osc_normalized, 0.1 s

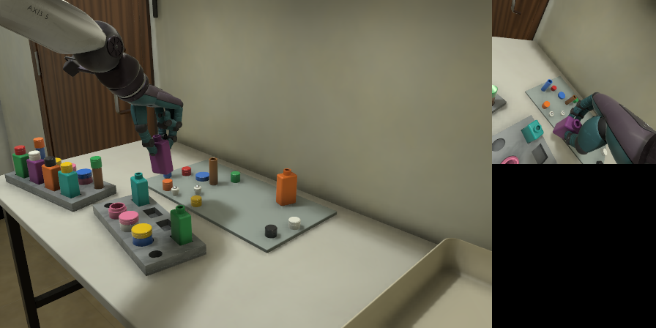R 532 90 147, 9 -4 -100, 97 21 8, 19, tips 15 29 124, 23 63 126, 6 63 125, -10 42 56, -22 42 51. Base. Camera 32 -572 430, 70 61 -37, 66 -75 1

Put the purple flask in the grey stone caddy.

[-0.061, -0.073, -0.033, -0.004, -0.017, -0.110, 0.91, 0.000, 0.000, 0.000, 0.000, 0.000, 0.000, 0.000, 0.000, 0.000, 0.000, 0.000, 0.000, 0.000, 0.000, 0.000, 0.000, 0.000, 0.000]
